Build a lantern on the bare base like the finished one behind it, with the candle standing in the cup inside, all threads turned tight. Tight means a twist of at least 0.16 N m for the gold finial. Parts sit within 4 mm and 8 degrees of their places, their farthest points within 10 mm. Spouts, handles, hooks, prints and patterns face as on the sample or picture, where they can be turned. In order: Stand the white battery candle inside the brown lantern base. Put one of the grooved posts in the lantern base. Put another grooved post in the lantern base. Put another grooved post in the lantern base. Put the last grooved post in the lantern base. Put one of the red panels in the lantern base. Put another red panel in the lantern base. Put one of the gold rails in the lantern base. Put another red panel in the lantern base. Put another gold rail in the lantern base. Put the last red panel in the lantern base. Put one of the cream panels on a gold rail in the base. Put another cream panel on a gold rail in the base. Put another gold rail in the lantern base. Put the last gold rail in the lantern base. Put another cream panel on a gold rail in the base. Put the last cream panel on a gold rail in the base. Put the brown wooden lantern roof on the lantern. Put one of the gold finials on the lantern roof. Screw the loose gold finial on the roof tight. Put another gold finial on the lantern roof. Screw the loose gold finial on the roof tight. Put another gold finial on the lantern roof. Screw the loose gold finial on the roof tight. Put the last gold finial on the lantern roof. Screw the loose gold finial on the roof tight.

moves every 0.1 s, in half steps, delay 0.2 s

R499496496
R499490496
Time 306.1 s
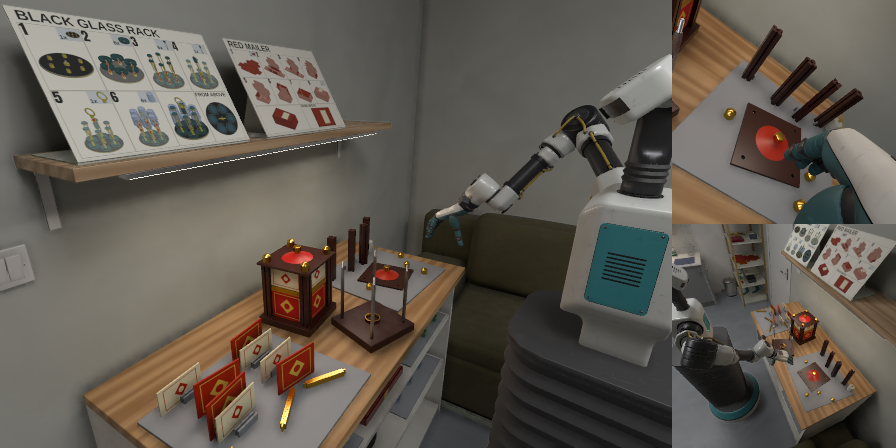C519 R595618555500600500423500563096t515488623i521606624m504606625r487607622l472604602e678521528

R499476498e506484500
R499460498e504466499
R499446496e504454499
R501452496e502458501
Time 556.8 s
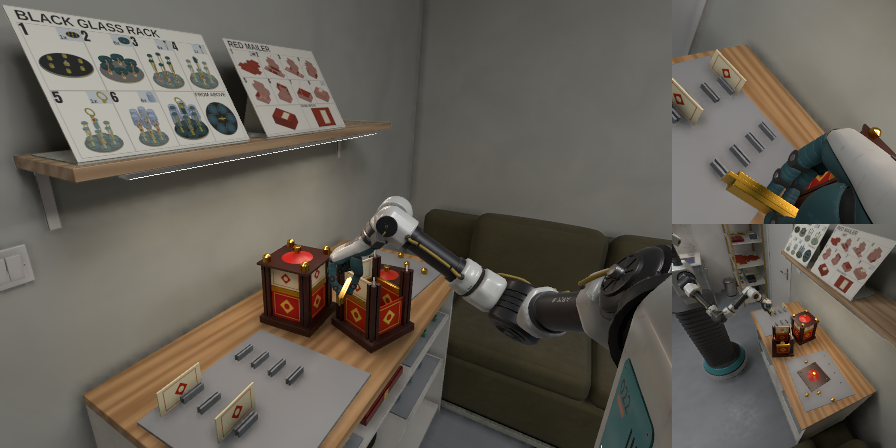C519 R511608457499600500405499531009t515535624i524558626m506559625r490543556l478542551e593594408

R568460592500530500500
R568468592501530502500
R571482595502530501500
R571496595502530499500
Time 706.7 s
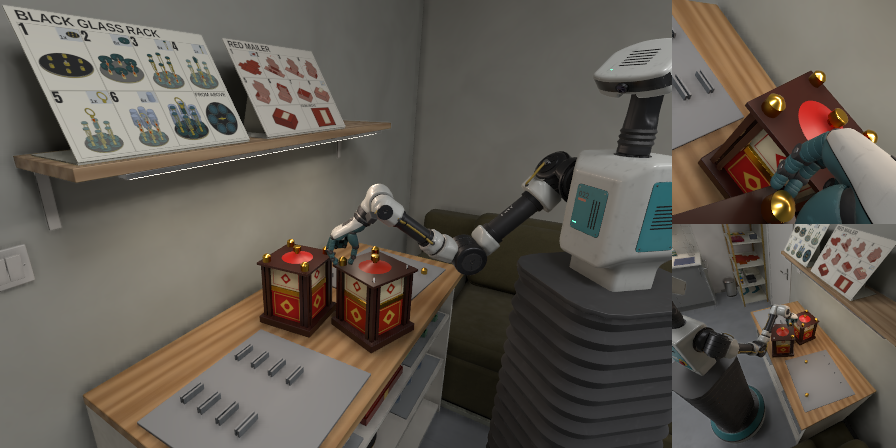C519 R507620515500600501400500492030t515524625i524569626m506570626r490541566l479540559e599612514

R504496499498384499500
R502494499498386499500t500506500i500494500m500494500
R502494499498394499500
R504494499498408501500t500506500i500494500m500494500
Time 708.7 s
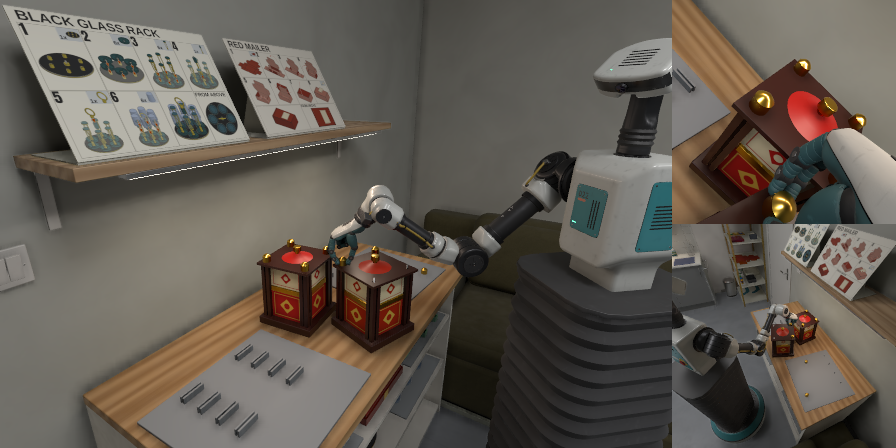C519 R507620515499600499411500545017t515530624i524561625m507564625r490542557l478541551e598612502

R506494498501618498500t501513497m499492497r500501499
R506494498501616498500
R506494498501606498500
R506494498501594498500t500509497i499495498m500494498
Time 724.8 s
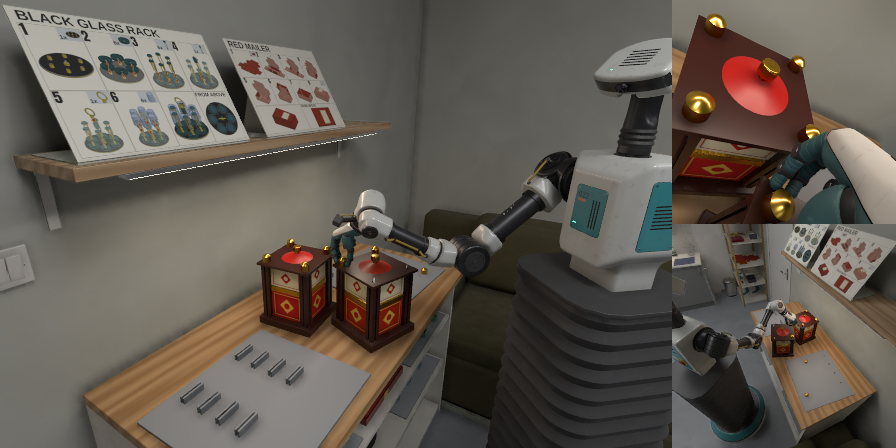C519 R507621515500600499425501566028t514525624i524568625m506568625r490540565l479540558e597610499

R501496498501442502500t500503500i500496500m500500499
R503496497500468500500t500498500i500496500
R503496497500490500500t500504499i500499500m500497499
R504496499500514500500t501516496i499494498m500491498r500500498l501501498
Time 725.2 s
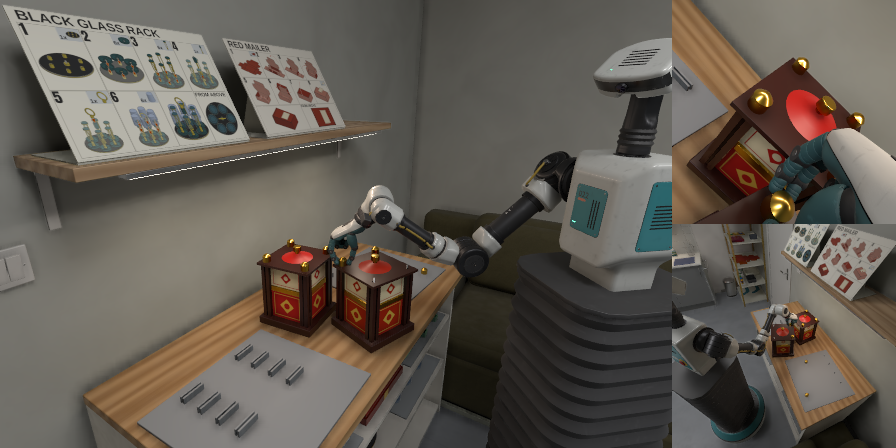C519 R507620515500600500402500520021t516528624i524563626m506565625r490540566l478539560e599613507

R504496499500538500500t501517495i499493497m500490497r500500497
R502496499500562500500t501519494i498491497m500490496l501500497
R502496499500584500500t502519494i498491497m499489496r500500497l500500497
R502496499500596500500t505522493i498491497m499487495r500500497
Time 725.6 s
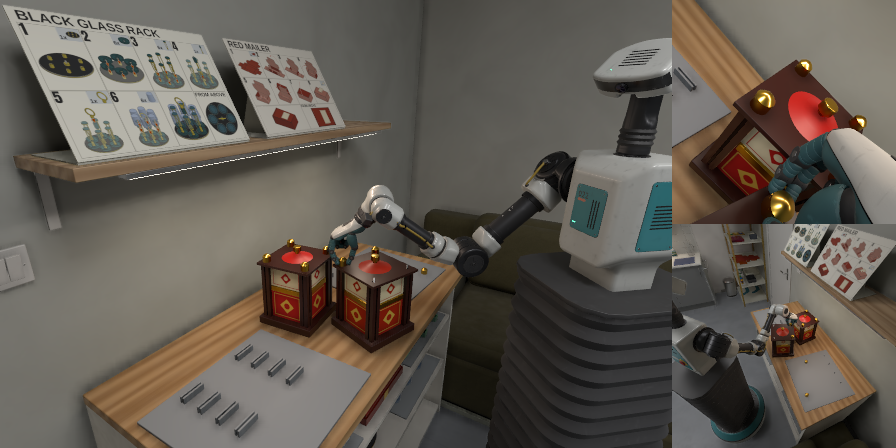C519 R507621515500600500406500534017t515530624i524562625m506564625r490540564l479540558e598612503

R504496501502602499500t508525491i498490497m499484494r500500497l500500498
R506496500502596499500t510527489i498490496m499482492r500500497l501501498
R506494500502582499500t512527489l501501498
R507494502502556499500r499501497l500501498
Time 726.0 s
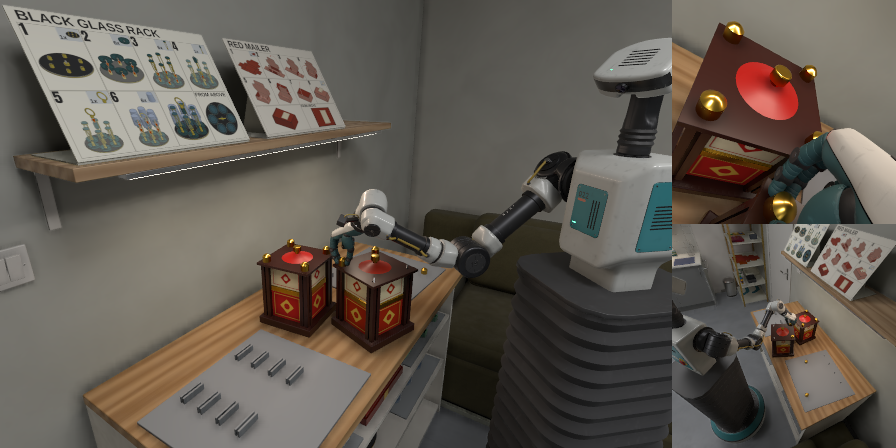C519 R506621514500600499445500584015t509532623i524560624m506565626r491540560l479539555e593605493

R509494502t515525490m499482491l500500498
R509494502499510498500
Rt516523491i497492497r500501499l500501499
hold
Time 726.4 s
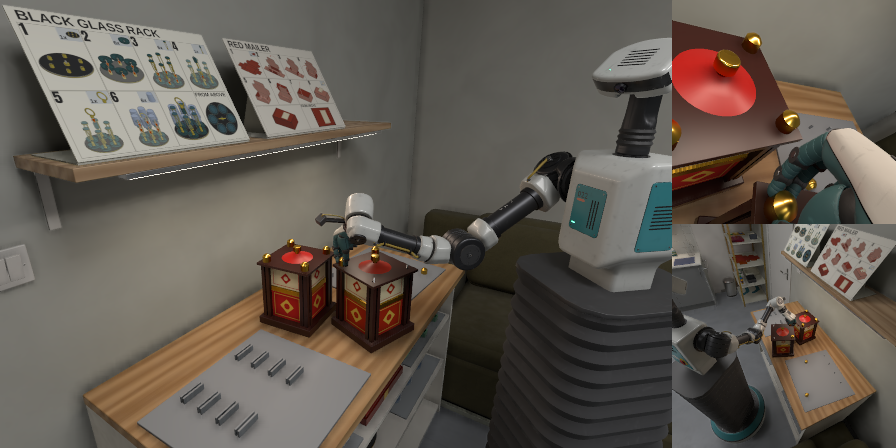C519 R506621514499600500474499596014t508533623i524559624m506565626r490541557l479540552e589600491

Rt512517494i498494498m499487494
R509494502500500500500t504506499i499498500m500496499l500499500
R509494502500494500500t499499500i500501500m500501500r500499500
R506494500499486498500t499497500i500503500m500503500
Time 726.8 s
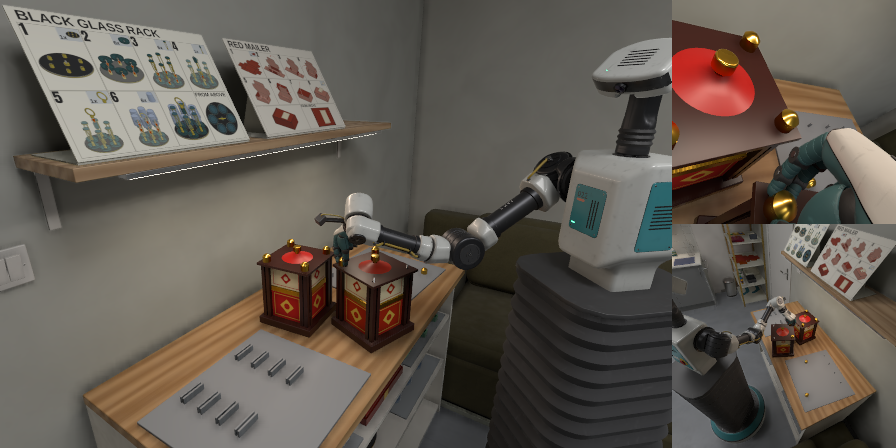C519 R506621514499600500474500597015t509532623i525560624m506564625r490542557l478541552e589600491

R506496500499474498500t499496500i500504500m500505500
R504496501499448498500t503494500i499506500r500499502l500500503
R504498499500426500500t507504501i498502500m500495499r500500509l501499508
R502498499500414500500t507504501i499501500m500494499r500500509
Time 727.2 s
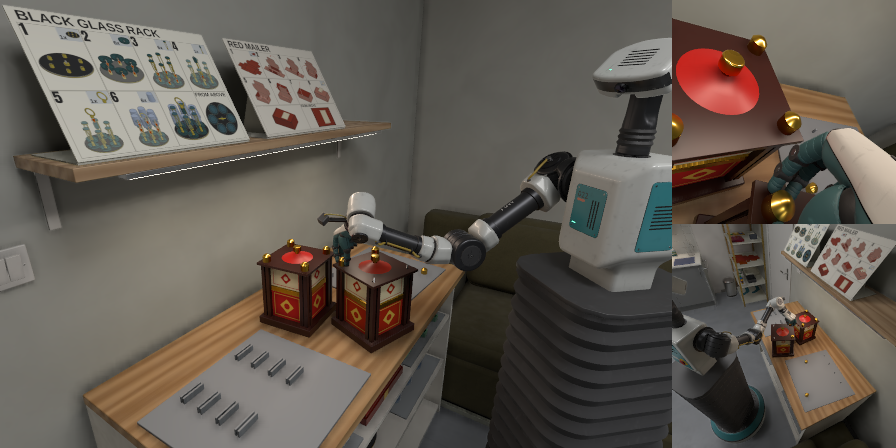C519 R507620515500600500462500592023t508528623i525565625m506569626r490541557l478540552e592604493

R501498498500416500500t504504501i500502501m500494500
R501496498500432500500t501500500i500501500m501500500
R501496498500456500500t500512496i499495499m500496498r500500499l500500499
Rt501524491i498489497m500491495r500500497l500500497
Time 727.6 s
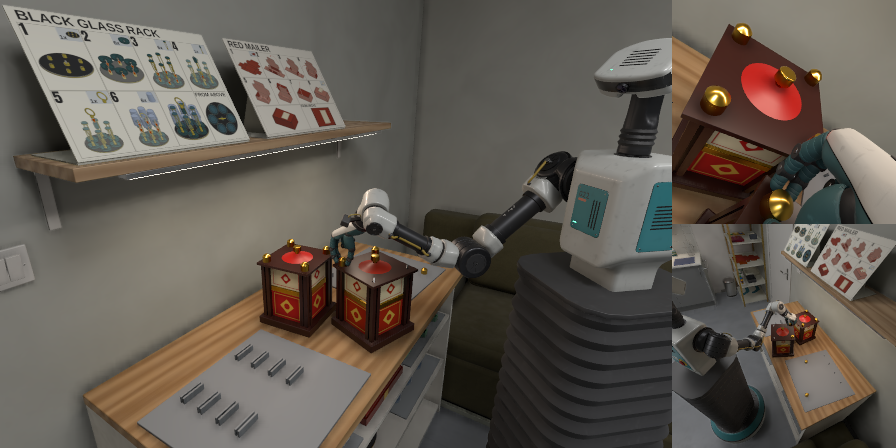C519 R507621515500600500416500554022t515529625i524568625m506564626r490540566l479539560e597611499

R501496498499500502500m499490496l501500497
R501494498499526502500t501523492i499491497r500500497
R499494498501552502500t502525491i499490497m500489496r500500497l501501498
R500494500500578500500t503527489i499488497m500487495l500500498
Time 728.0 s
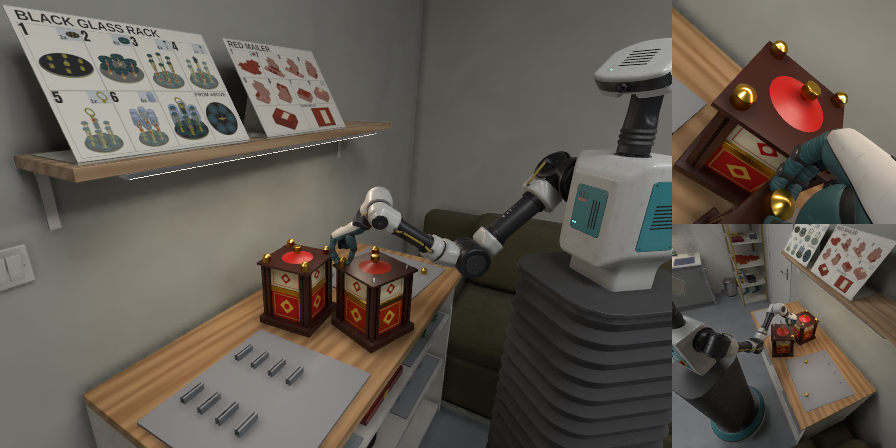C519 R507621515500600500412500548017t514532624i523565625m506564624r490540563l479539557e598611500

R502494499500594500500t506528489i499490497m500487494r500500497l500500498
R502494501502590499500m499486494l500500498
R504494501502574499500t510527489i498493497m499484493r500501497l500501498
R507494502502544499500
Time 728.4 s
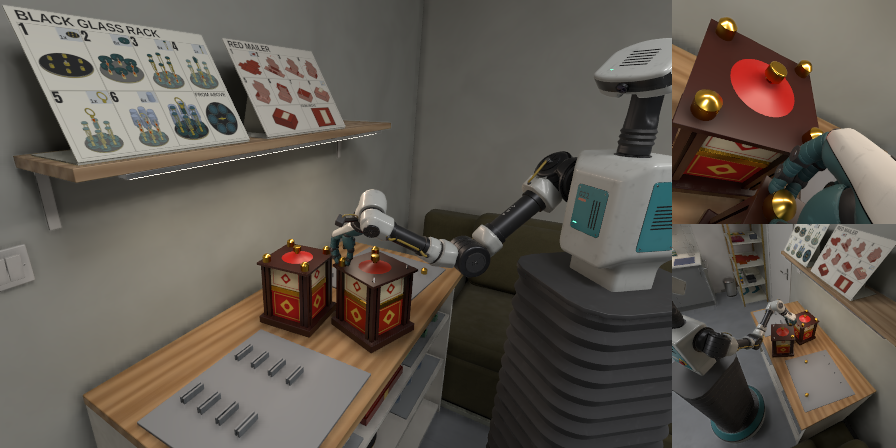C519 R506621514500600499448501586016t508533623i524561624m507566625r490540560l479540554e592604493

Rt514526490m499483493l500501498
Rt516526490r499501498
R507492502500502500500
Rt517526489i497493498r499501499l500501499
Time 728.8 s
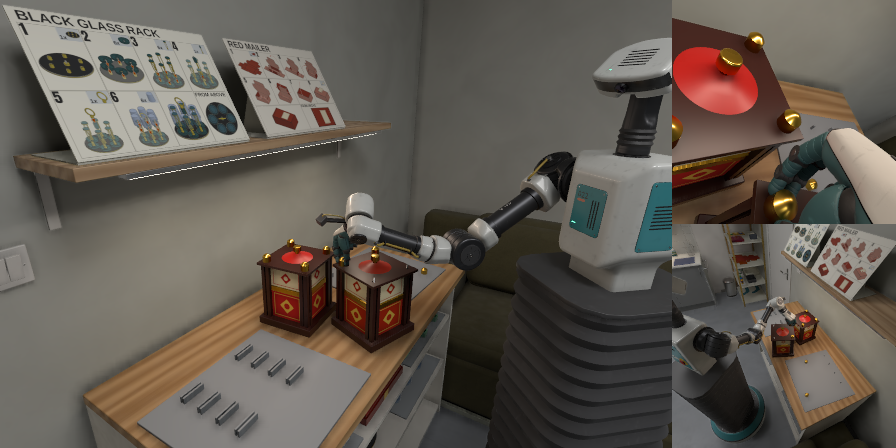C519 R506621514500600500471500596014t506534623i524561624m507565625r490541557l478541552e590600492

R507492502500500500500t509514496i498496499m499491497
R506492500500494500500t499500500i500499500m500500501r501500501l500500501
R504492501500488500500t499498500i500502500m500502500l500499501
R504492501500486500500t500496500i500504500m500504500
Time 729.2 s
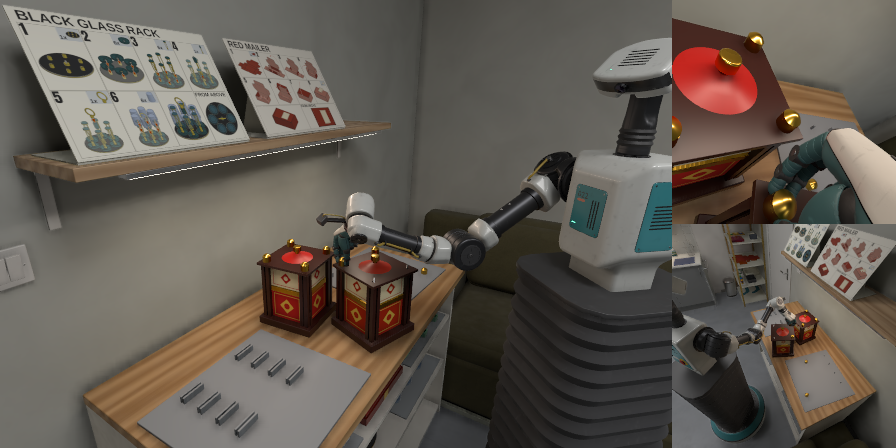C519 R506621514499600500470500595016t506533623i525562624m507566626r490542556l478542551e590601492

R504488501500488500500t503493500i500506500m500506499r500499502l500500501
R504480499t507492501i499508501m500503500l500500503
R505466505499494498500t507495501i499504501r499499506l501498505
R511448520499490498500t505498501i499501501l501499503
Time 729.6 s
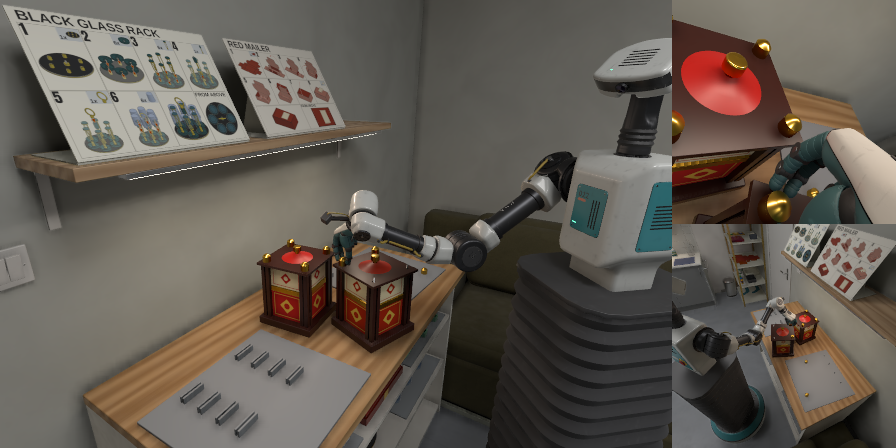C519 R507619515499600500463500593029t509525623i525569625m507571625r491541558l478541553e591602492

R523446548500480500500t503495501i500504501m499504500r500500503
R538462579500468500500i500504500r500500502l500500502
R548482603500462500500r500500502
R552498610500460500500m500501500r500500502
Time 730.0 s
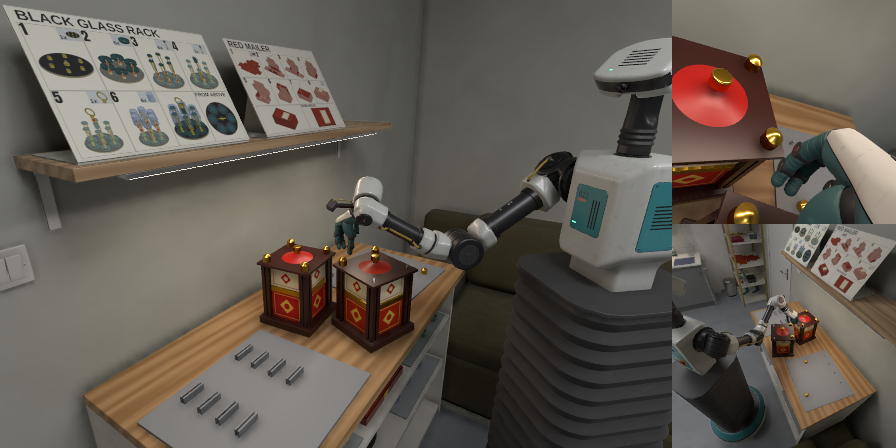C519 R511611524500600499451501587038t514520625i524573626m506574625r490540563l478540557e591604500

R552512608500458500500r500500502l500500501
R548524603500458500500t501500500
R545538598501458502500l501500501
R543552592501460502500
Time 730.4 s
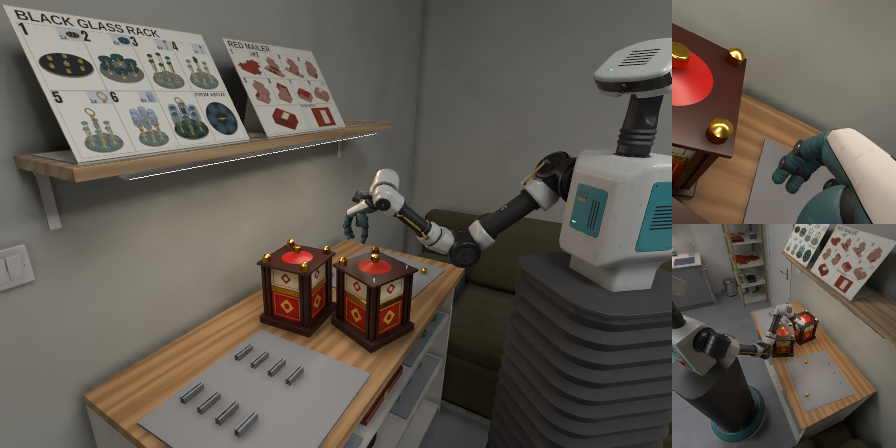C519 R522614548500600499426500567040t515519625i524574625m506575625r490540566l478540559e602612526

R541566584500458500500l501499501
R539578575500458500500
R533590562498460501500
R526600551498460501500
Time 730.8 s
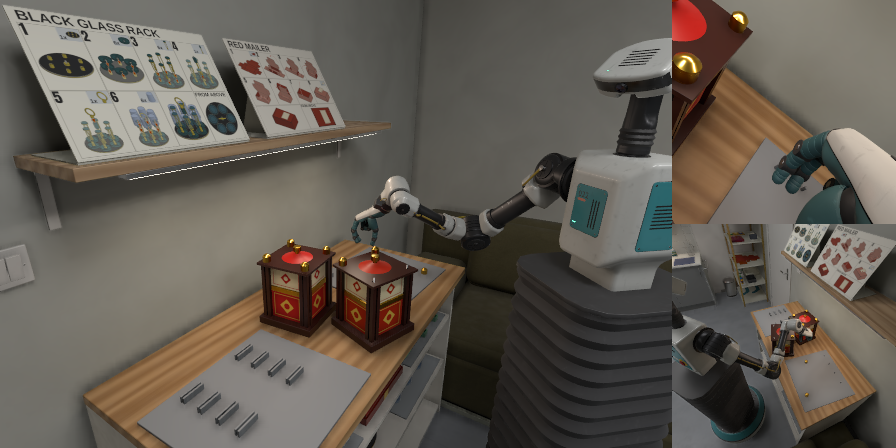C519 R529626563500600501411500546040t515519625i524574625m506575625r490540566l479539560e625608558

R519608540498460501500
R513614532500460500500
R510610522501462502500
R506598513501466502500
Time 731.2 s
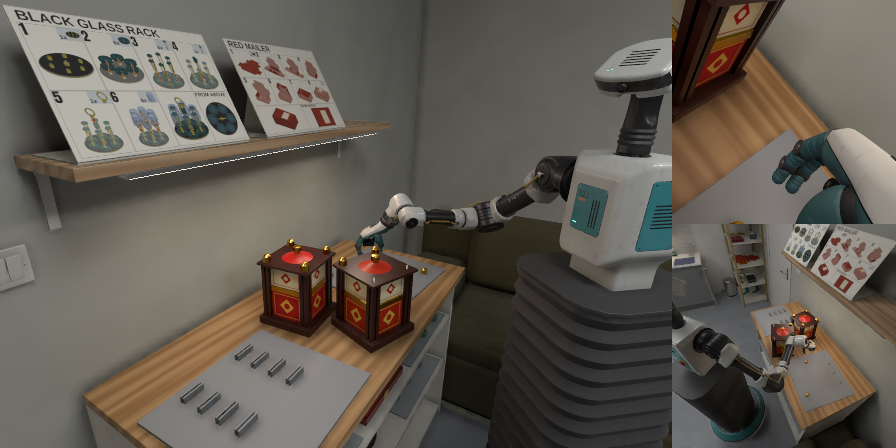C519 R533647572501600500402501520040t515519625i524574625m506575625r490540566l479539560e637603569

R503578505499474502500
R502550499500482500500
R501528498500490500500
hold
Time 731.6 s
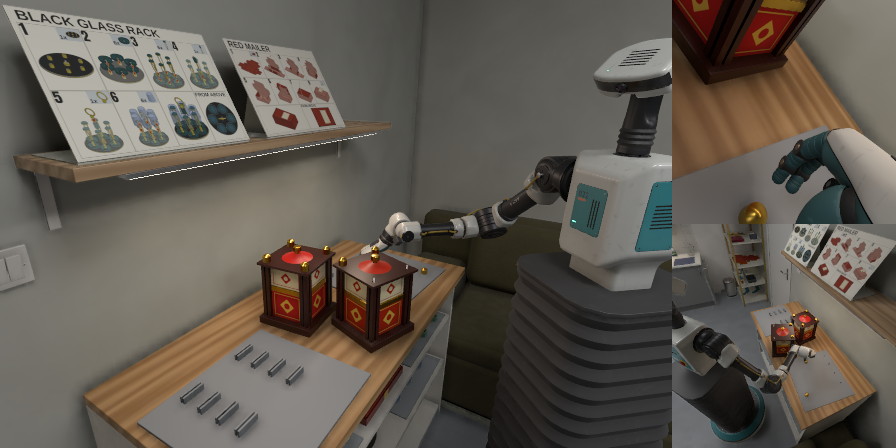C519 R534664574500600500400500501040t515519625i524574625m506575625r490540566l479539560e638608565

hold
hold
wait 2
R502504499t500506500i500495500m500495500
R502512499
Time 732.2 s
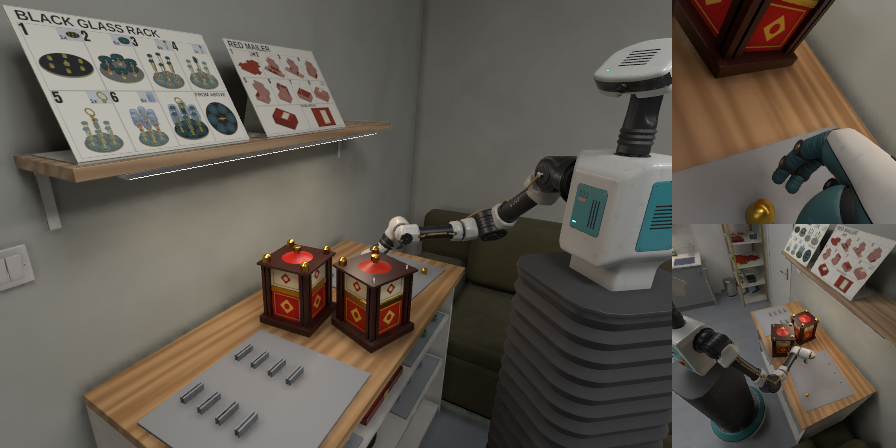C519 R534666574500600500400500499040t515519625i524574625m506575625r490540566l479539560e637608564

R499526498t500502500i500498500m500498500
R499534498502500499500t500508499i499497500m500496499r500500499l500500499
R501532498t500501500i500499500m500499500r500501500l500501500
R502522499t500504500i500495500m500495500r500501500
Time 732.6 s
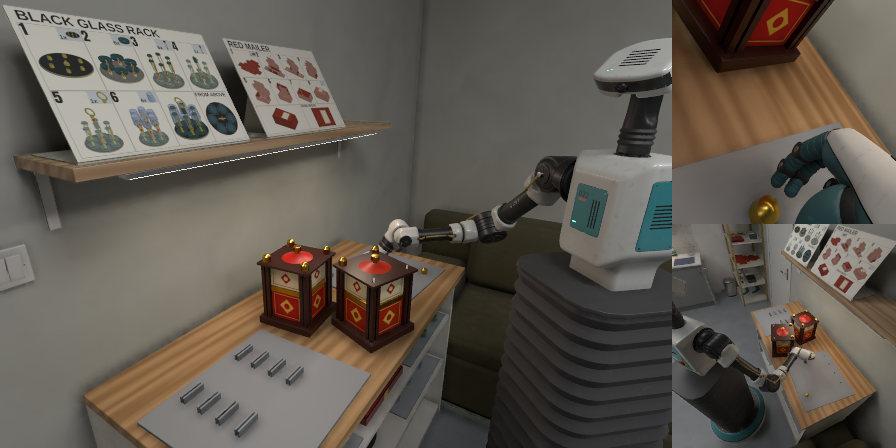C519 R534670574500600500400500499030t515525625i524570625m506570625r490540566l479539560e636611561

R501510498t500503500i500498500m500499500r499500500
R501502498t501514497i499493499m500494498r500500498l500500498
Rt500505499i500498500m500498500r500499500l500499500
R502498499t501509497i499494498m500494498r500500497l500500498
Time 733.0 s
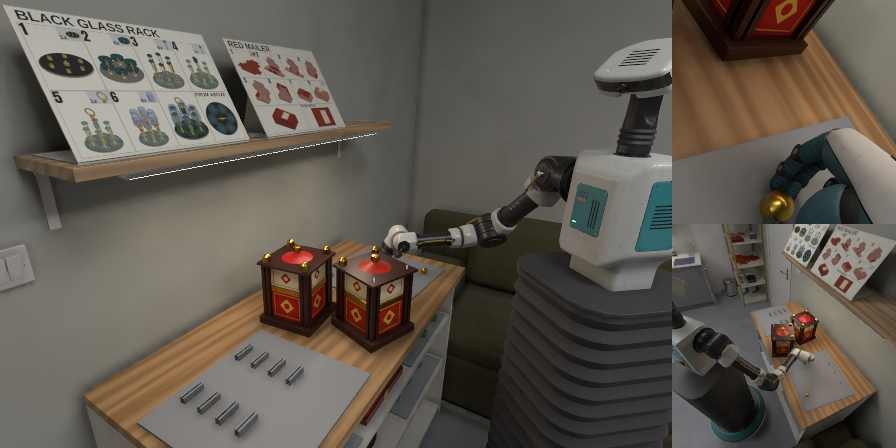C519 R534674574500600500400500499020t515531624i524566625m506566625r490540566l479540559e635612559

Rr500500497l501500497
Rt500507498i499495499m500495499
R499498498r500500497l501501498
Rt500509498m500496499r500500497l500500498
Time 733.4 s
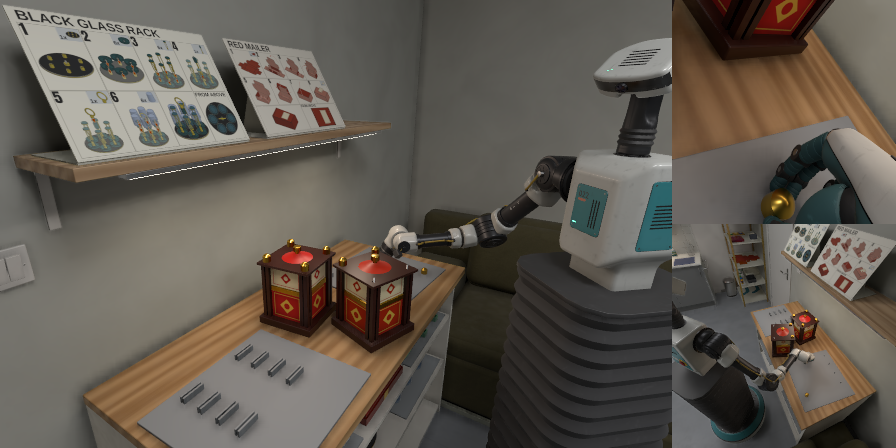C519 R534674574500600500400500499019t515531624i523565625m506565625r490540562l479539556e635612559

R501498498t500508498l500500498
R501494498t500505499i500498499m500498499r500501497l500500498
R501484498t500503500i500499500m500499500r500501498
R499466498500498500500t500502500r500502499l500501500
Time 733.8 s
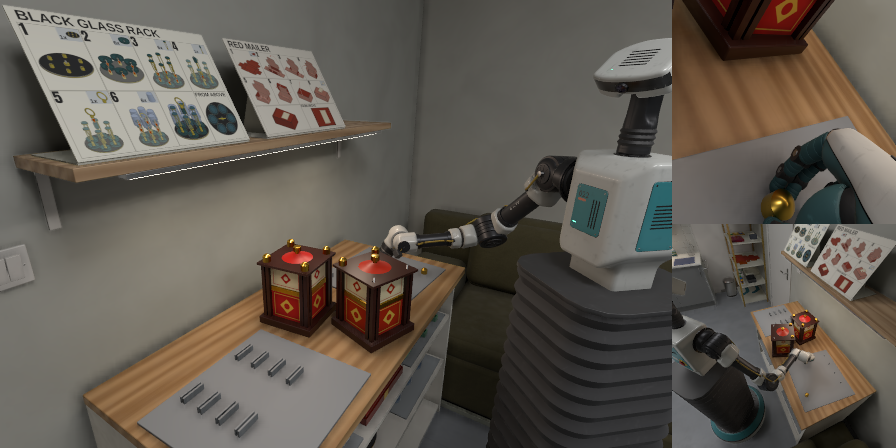C519 R534674574500600500400500499019t515530624i523564625m506565625r490540559l479540554e635612559

R498442501501494502500i500499500m500499500r500501501l500500501
R495420503501486502500t501502500i500499500r500500503l500500502
R492402508500476500500t501501500l501499502
R487394512500470500500i500500499r500499503l501499502
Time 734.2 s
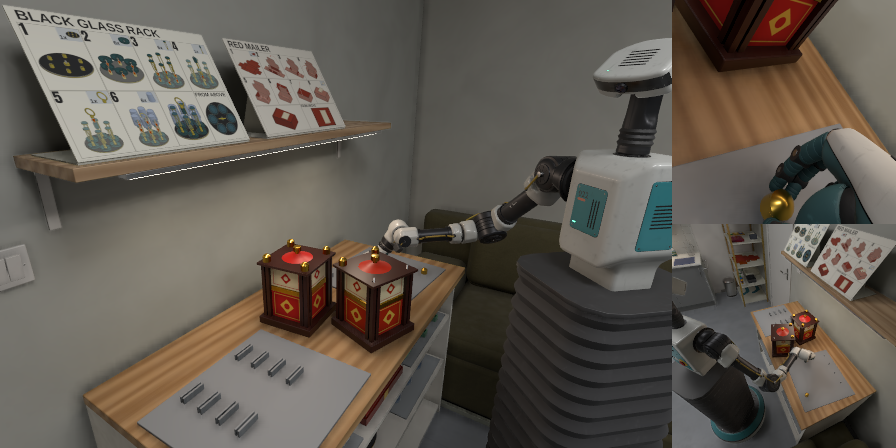C519 R533665575500600501400500495020t515529625i524565626m506565625r490541560l478540554e637607565

R481388513500468500500t500501499m500500499l500500502
R481388513500468500500r500500502l500500502
R481386515498468501500i500500501
R481388515498468501500t500505499i500498500m500498500
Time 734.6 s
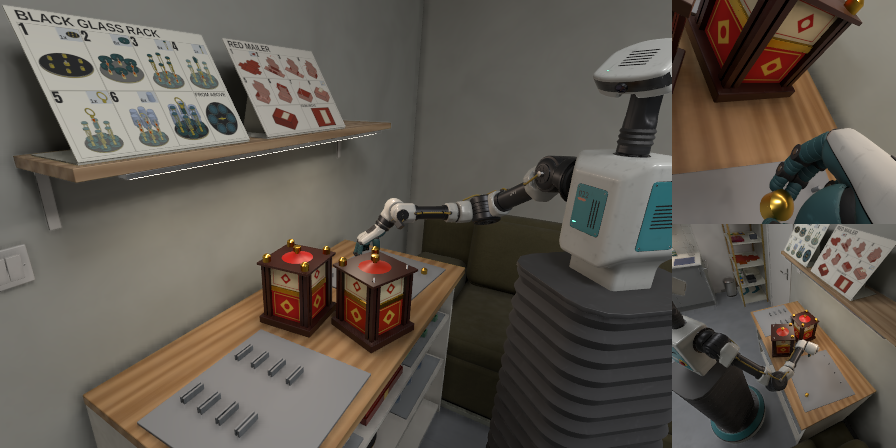C519 R530644578500600501403500474021t516529624i524565625m506566625r490541563l479540557e633593574

R481388515501466502500t500509498i499495499m500496499r500500499l500500499
R481390515501466502500t501511497i499494498m500494498r500500497l500500498
R480390518500468500500t501509498i499496499m500495499
R481400515498472501500t500507498m500496499r500500497l501501498
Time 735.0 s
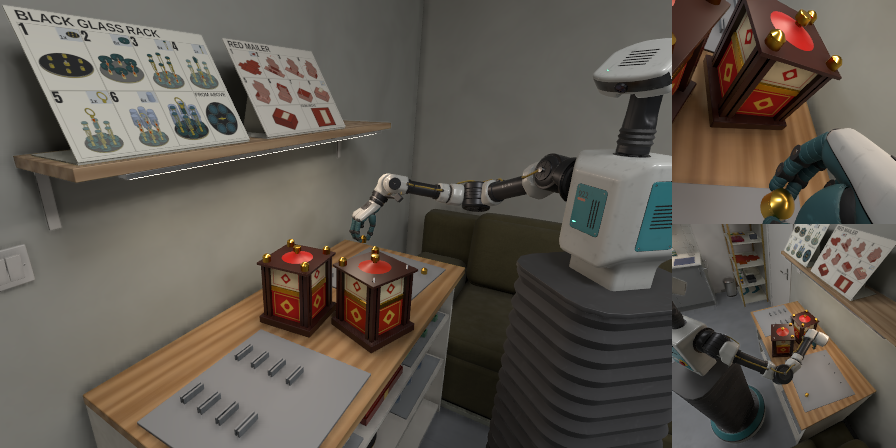C519 R526622582498600501412499453019t515531624i524565625m506565625r490541562l478539556e624584576

R483414513500474500500t500506499i500497500r499500497l501501498
R489436511500480500500t500505499i500498500m500497499l501501498
R491458506500486500500t500503499m500498499r500501498l500501498
R497478503t500502499i500499499r500501500l500500499
